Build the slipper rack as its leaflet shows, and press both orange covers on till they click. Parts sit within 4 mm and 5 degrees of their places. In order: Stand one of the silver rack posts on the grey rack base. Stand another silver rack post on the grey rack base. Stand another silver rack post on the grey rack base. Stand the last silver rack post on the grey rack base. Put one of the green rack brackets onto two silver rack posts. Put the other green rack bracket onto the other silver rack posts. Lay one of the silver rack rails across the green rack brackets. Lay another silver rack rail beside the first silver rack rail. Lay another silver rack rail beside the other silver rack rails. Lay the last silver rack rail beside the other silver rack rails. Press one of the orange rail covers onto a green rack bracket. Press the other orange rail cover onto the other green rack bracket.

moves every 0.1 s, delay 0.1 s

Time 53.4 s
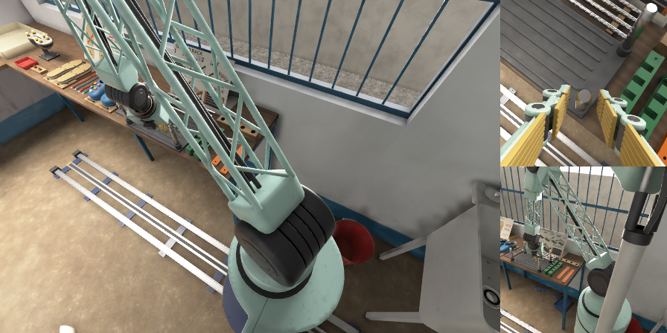C554 R407669430501589546600500497042e431481366

R506470495499506500500
R511475498499507500500
R516484503499507500500
R520493508499508500500
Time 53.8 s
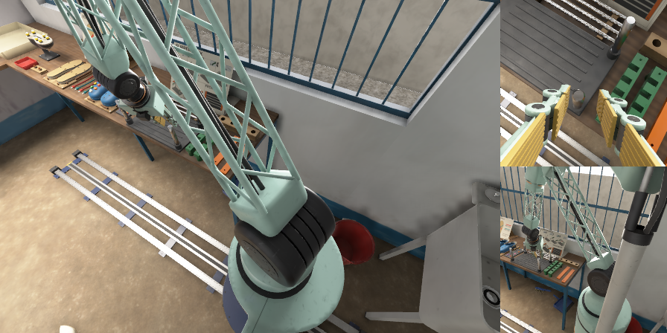C554 R410656428504589545599501490042e439471358

R526505516499511499500
R533516522499515499500
R537527525499518500500
R536532525499518500500
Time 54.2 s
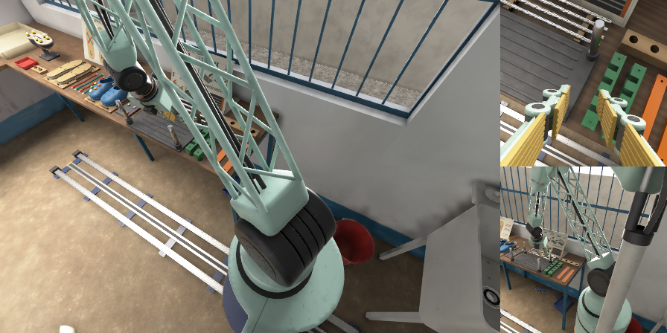C554 R423659435512590542596501472042e442475368

R529538521499516500500
R522544517500514499500
R515541510500510499500
R506531505501505500500
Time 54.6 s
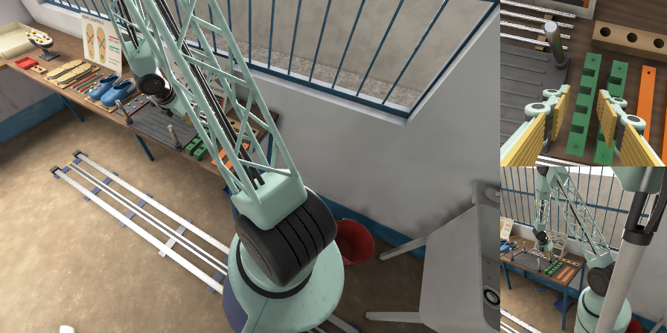C554 R434674442520591537588500452042e440486380

R502516501501502500500
R500506500
hold
hold
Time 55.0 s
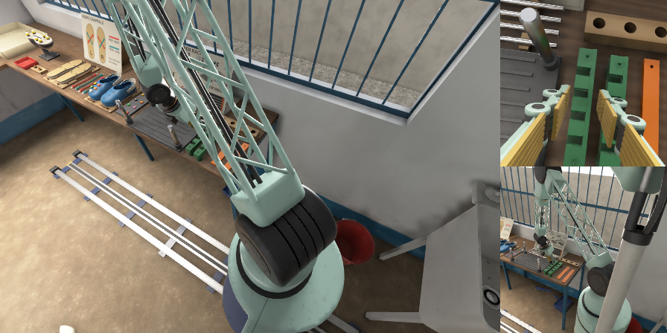C554 R436683444522591536585500448042e437493386

R499502500
R499513500
R499524499
R499529500
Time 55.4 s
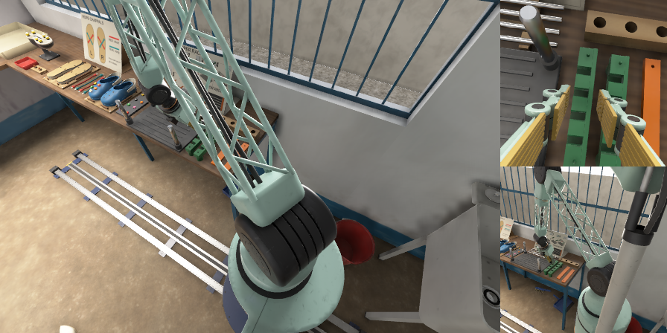C554 R435686444522591536585500448042e435497389

R500526500
R500520500
R499515500
R499507500
